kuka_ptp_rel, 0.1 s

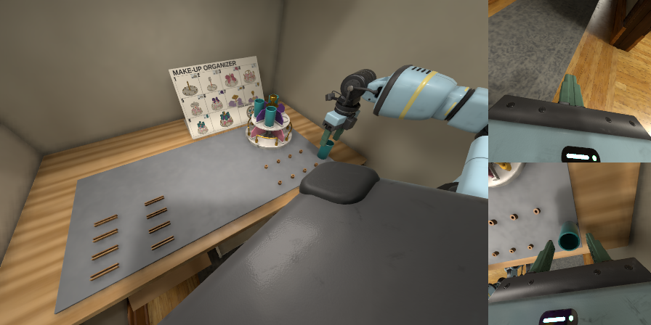R joints 110 102 -88 101 -89 84 10, 330 -622 897, 0 0 -100, -21 -98 0, 61. L joints 30 19 -114 39 -85 45 -155, -161 268 388, -82 0 -57, 0 100 0, 0. Torso joints 396. Base. Head -41 47. Camera 178 -52 1299, 51 -44 -74, -66 -75 0

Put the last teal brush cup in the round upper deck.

R: PTP_REL {A1 -0.54, A2 -0.17, A3 -0.63, A4 -0.11, A5 -0.11, A6 -1.16, A7 0.05}
L: GRIP(0.5)
